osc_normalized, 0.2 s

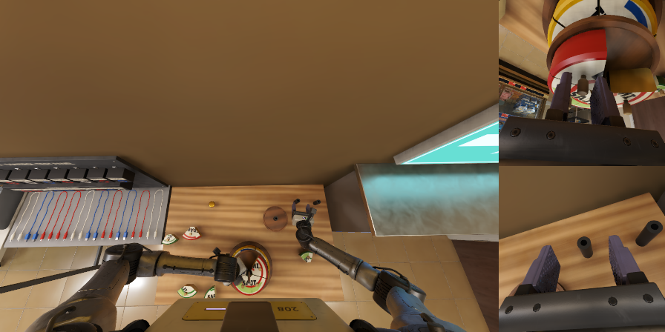R 333 -274 971, 86 -12 -50, -14 -99 0, 64. L 48 49 1047, -25 -18 -95, 59 -81 0, 27. Base. Head 0 69. Camera 216 0 1878, 36 0 -93, 0 -100 0

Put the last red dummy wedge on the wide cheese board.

[0.000, 0.000, 0.000, 0.000, 0.000, 0.000, -0.36, 0.030, 0.077, 0.139, 0.015, -0.014, -0.001, -0.36, 0.000, 0.000, 0.000, 0.000, 0.000]
